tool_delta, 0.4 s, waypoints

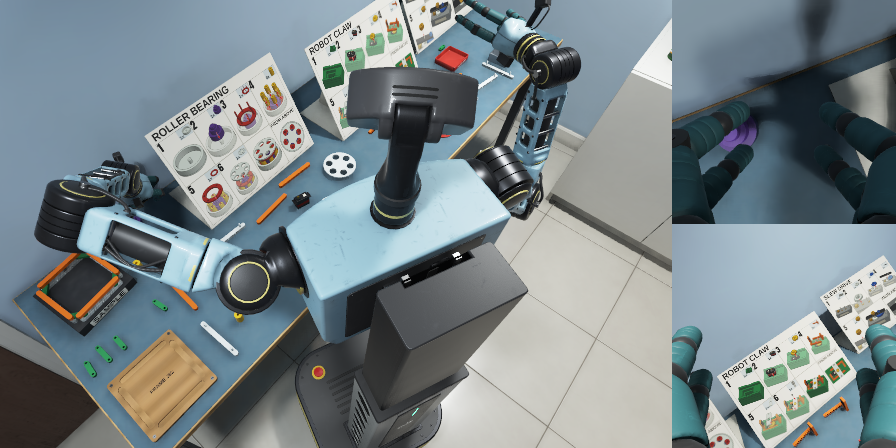R 331 560 906, -39 9 92, 86 39 32, 112, tips 19 -66 131, 19 66 131, -19 66 131, -19 -66 131. L -511 932 692, -22 88 43, 89 0 46, 48, tips 19 32 131, 19 -32 131, -19 -32 131, -19 32 131. Base. Camera 1030, 0 84 54, 100 0 0

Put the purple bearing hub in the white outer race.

R500500500 L506454507517510472501t500500500i500500500m500500500r500500500 B500500500
